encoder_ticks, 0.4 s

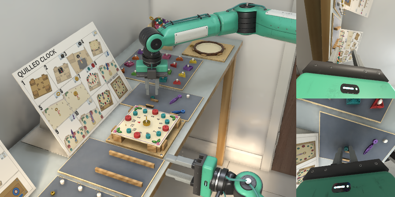R joints 83 30 -87 77 84 -88 114, 694 -172 38, 1 0 -100, -91 -41 -1, 22. L joints -10 33 -36 137 -56 -52 158, 476 188 59, 100 1 1, -1 0 100, 44. Torso joints 547. Base. Camera 207 874 768, 36 -75 -55, -91 -42 -3
2991,2386,1056,2927,3000,1052,3340,22,1938,2419,1643,3605,1412,1455,3848,44,547,0,0,2048

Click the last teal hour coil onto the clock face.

2977,2386,1054,2923,2991,1063,3337,22,1938,2419,1643,3605,1412,1455,3848,44,547,0,0,2048
